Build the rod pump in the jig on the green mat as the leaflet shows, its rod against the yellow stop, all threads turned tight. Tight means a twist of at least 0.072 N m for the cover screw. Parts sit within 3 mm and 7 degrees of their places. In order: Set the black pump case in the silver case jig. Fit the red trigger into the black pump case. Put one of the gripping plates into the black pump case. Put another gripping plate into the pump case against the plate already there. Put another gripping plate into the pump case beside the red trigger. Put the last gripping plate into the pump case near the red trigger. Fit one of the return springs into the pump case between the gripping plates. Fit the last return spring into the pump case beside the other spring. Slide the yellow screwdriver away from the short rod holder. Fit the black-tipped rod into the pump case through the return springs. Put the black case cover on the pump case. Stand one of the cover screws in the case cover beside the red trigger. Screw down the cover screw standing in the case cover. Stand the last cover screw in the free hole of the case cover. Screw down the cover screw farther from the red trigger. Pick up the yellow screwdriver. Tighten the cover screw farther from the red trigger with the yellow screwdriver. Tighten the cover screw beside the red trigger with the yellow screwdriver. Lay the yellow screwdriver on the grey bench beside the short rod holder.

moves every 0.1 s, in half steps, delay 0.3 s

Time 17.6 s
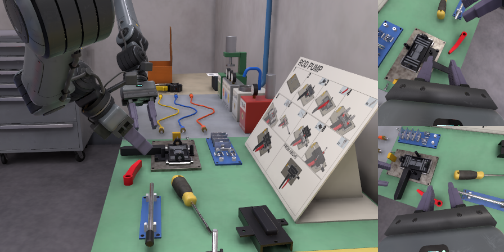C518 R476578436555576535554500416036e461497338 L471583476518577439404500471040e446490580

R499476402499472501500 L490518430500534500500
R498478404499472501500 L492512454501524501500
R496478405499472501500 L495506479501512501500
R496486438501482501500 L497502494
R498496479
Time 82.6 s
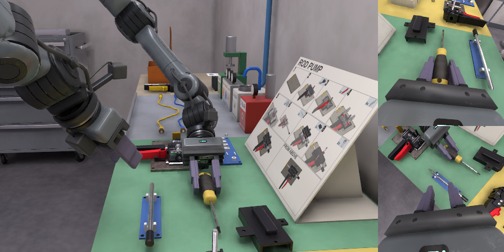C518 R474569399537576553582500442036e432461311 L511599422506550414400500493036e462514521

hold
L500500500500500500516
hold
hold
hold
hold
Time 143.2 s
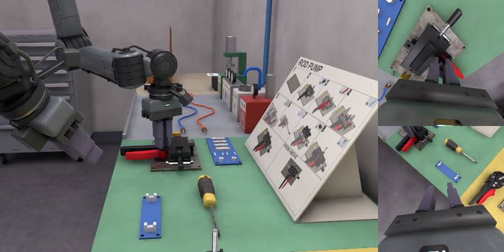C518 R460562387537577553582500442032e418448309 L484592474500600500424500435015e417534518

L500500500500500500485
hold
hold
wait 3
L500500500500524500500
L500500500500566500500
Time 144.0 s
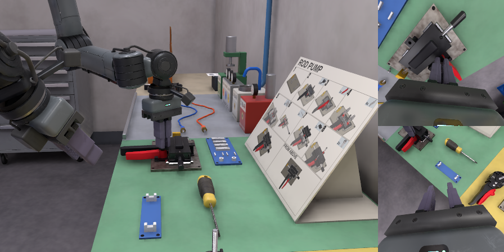C518 R460562387537577553582500442032e418448309 L484592474500600500425500433008e417534518

L500500500500592500500
L500500500500600500500
L501500501500602500500
L501500501500602500500
L501500501500602500500
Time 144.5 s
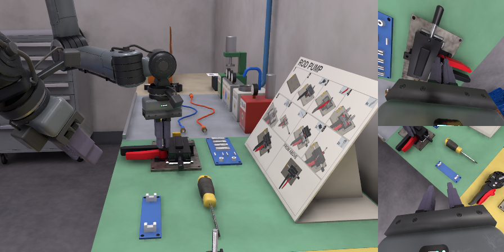C518 R460562387537577553582500442032e418448309 L484592474500600500401500489008e413535519

L501500501500602500500
L501500501500602500500
L503500500500602500500
L503500500501602499500
L503500500501600499500
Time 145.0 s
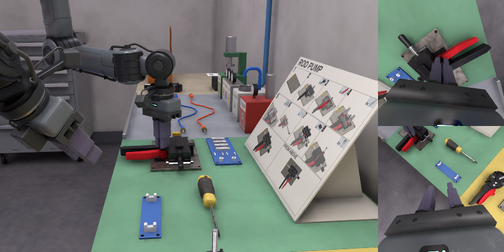C518 R460562387537577553582500442032e418448309 L484592474500600500436500577008e407535519

L503500500500600500500
L503500500500602500500
L503500500500602500500
L503500500500602500500
L503500497500602500500
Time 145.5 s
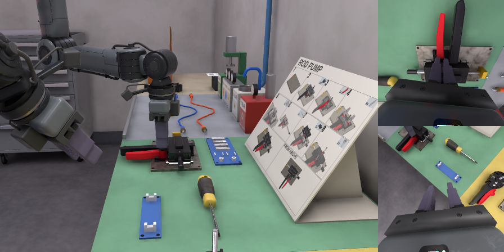C518 R460562387537577553582500442032e418448309 L484592474500600500528500596008e405535518

L503500497500602500500
L503500497500600500500
L501500499499600501500
L501500499499602501500
L501500499500602500500
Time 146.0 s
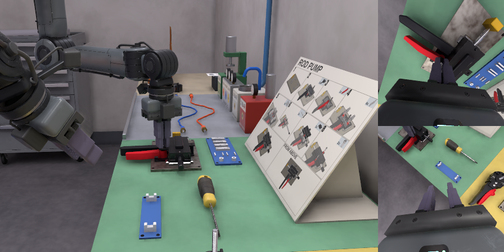C518 R460562387537577553582500442032e418448309 L484592474500600501595500530008e404535515

L501500499500602500500
L501500499500602500500
L501500499500602500500
L501500499500602500500
L500500500500602500500
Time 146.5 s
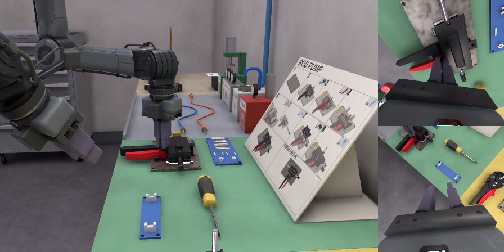C518 R460562387537577553582500442032e418448309 L484592474500600500578500437008e407535511

L500500500500602500500
L500500500500600500500e511498486
L500500500500600500500e501500493
L500500500500602500500e499500499
L500500500500602500500e500498497
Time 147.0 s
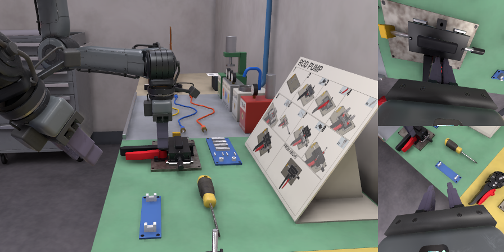C518 R460562387537577553582500442032e418448309 L484592474500600500492500400008e410535507

L500500500500602500500e503498494
L501500501500602500500e505498491
L501500501500580500500
L501500501500538500500
hold
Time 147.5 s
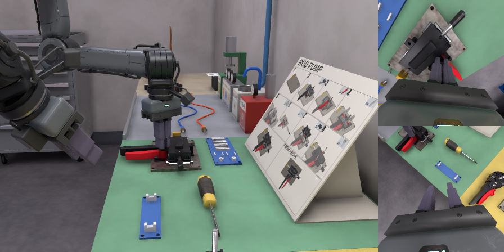C518 R460562387537577553582500442032e418448309 L484592474500600500413500451008e411535506

hold
L501500501500500500510
L501500501500500500507
hold
hold
L500500500500492500500
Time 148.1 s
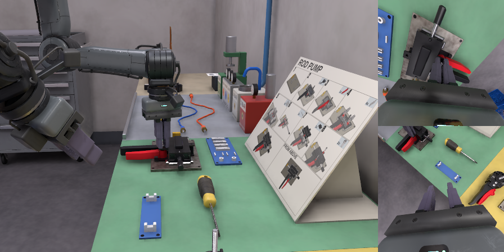C518 R460562387537577553582500442032e418448309 L484592474500600500406500467008e412534505

L499500499500456500500
L499500499500418500500
L500500500500400500500
L500500500500398500500
L500500500500398500500
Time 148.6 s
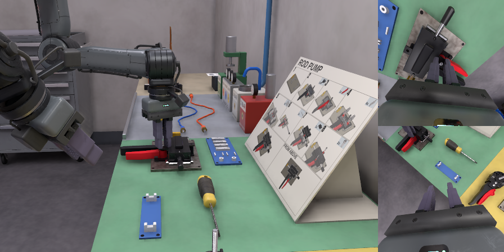C518 R460562387537577553582500442032e418448309 L484592474500600500422500438015e410535506

L499500501500398500500
L500500500500398500500
L500500500500398500500
L500500500500400500500
L499500499500400500500
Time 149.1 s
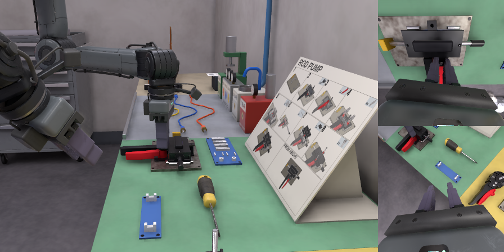C518 R460562387537577553582500442032e418448309 L484592474500600500508500400015e406535511

L500500500501398499500
L500500500501398499500
L501500501500398500500
L500500500500398500500
L500500500500398500500
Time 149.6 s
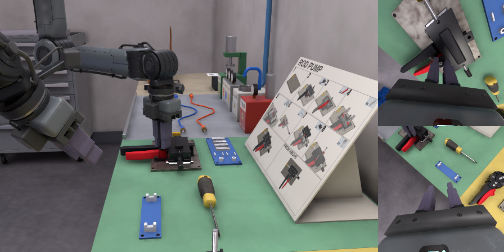C518 R460562387537577553582500442032e418448309 L484592474500600500587500451015e404535515

L500500500500398500500
L500500500500400500500
L500500500500400500500
L500500500500398500500
L500500500500398500500
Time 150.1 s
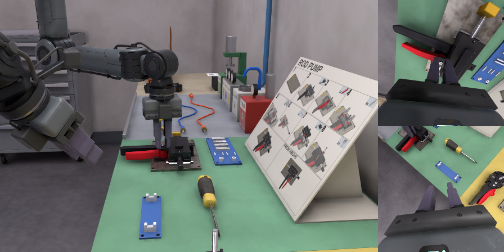C518 R460562387537577553582500442032e418448309 L484592474500600500589500545015e404535517

L500500500500398500500
L500500500500398500500e523498505
L500500500500398500500
L500500500501398501500
L500500500501398501500
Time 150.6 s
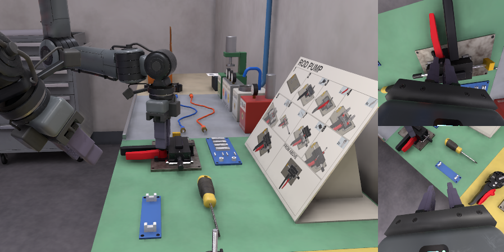C518 R460562387537577553582500442032e418448309 L484592474500600499512500599015e408535519

L500500500500400500500
L500500500500400500500
L500500500500398500500
L503498500500398500500
L500500500500398500500e511498500
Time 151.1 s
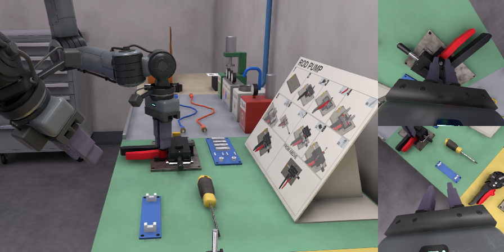C518 R460562387537577553582500442032e418448309 L484592474500600500424500565015e414535519

L500500500500398500500e501500501
L497502500500398500500e499500501
L500500500500398500500e501500501
L500500500500406500500e500500500
L500500500500442500500
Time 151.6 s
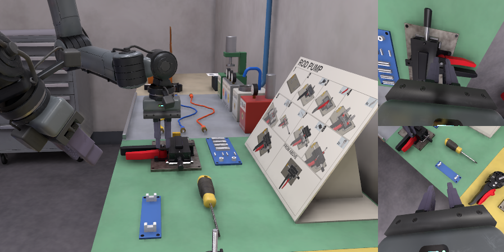C518 R460562387537577553582500442032e418448309 L484592474500600500404500473015e417535518

L500500500500480500500
hold
hold
L500500500500500500485
hold
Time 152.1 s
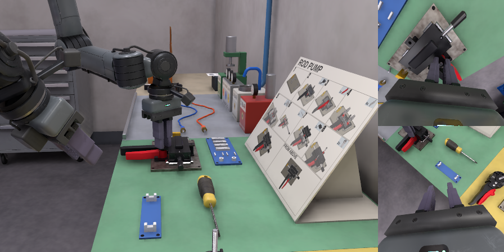C518 R460562387537577553582500442032e418448309 L484592474500600500425500433015e417534518

hold
hold
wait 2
L500500500500508500500
L500500500500544500500
L500502500500582500500
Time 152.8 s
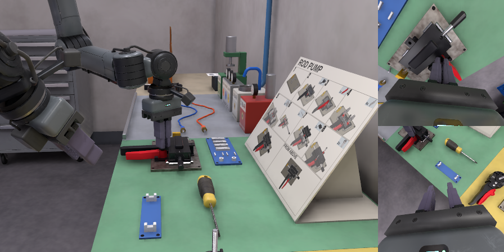C518 R460562387537577553582500442032e418448309 L484592474500600500425500433007e417534518

L500502500500598500500
L500502500500602500500
L501502501500602500500
L501502501500604500500
L501502501500604500500
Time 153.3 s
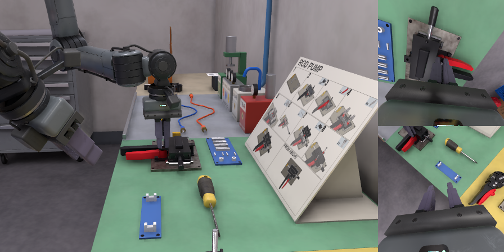C518 R460562387537577553582500442032e418448309 L484592474500600500400500499007e412535519

L501502501501602499500
L501502501501602499500
L503502500500602500500
L503502500500602500500
L503502500500602500500
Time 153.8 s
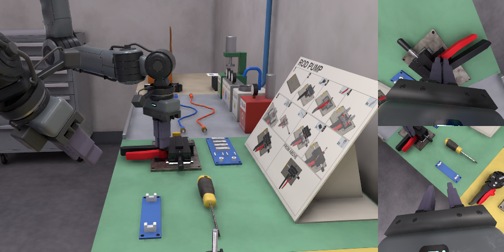C518 R460562387537577553582500442032e418448309 L484592474500600500444500583007e407535519

L503502500500602500500
L504502498499602499500
L504502498499602499500
L504502498500602500500
L503502497500604500500
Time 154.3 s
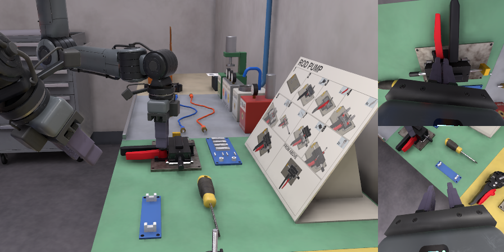C518 R460562387537577553582500442032e418448309 L484592474500600500537500593007e404535517

L503500497499604499500
L503500497499602499500
L503500497500602500500
L503500497500602500500
L501500499500602500500
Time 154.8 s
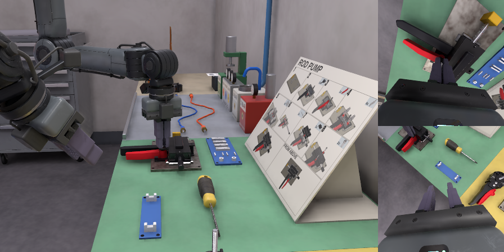C518 R460562387537577553582500442032e418448309 L484592474500600500598500521007e404535515

L500500497500602500500
L500500497500602500500
L500500497500602500500
L501500499499602501500
L500500500499602501500
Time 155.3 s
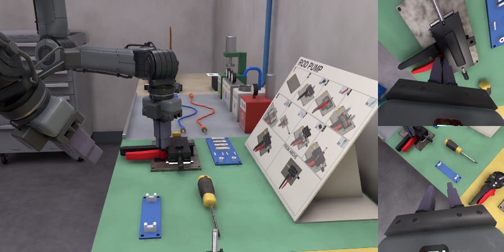C518 R460562387537577553582500442032e418448309 L484592474500600501571500430007e407535511

L500500500500600500500
L500500500500600500500e507498496
L500500500500602500500e500500503
L500500500500602500500e500500503
L500500500500602500500
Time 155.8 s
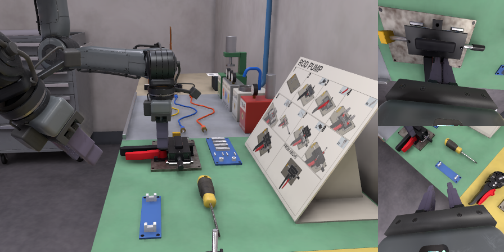C518 R460562387537577553582500442032e418448309 L484592474500600500482500402007e411534506

L501500501500602500500e504500496
L501500501500594500500
L501500501500560500500
hold
hold
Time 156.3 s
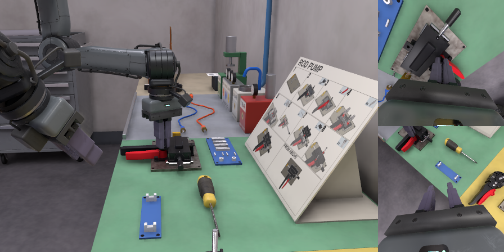C518 R460562387537577553582500442032e418448309 L484592474500600500410500457007e411534505

hold
L501500501500500500515
hold
hold
hold
hold
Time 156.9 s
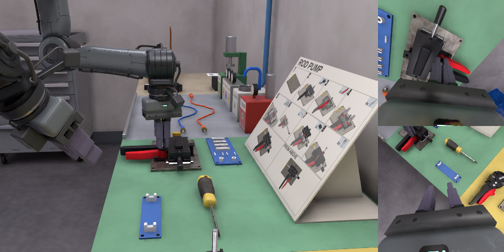C518 R460562387537577553582500442032e418448309 L484592474500600500406500467007e412534504

hold
L500490500503500491500e489504529
L501468501505500477500
L500464514502500472500
L502476530494500472500
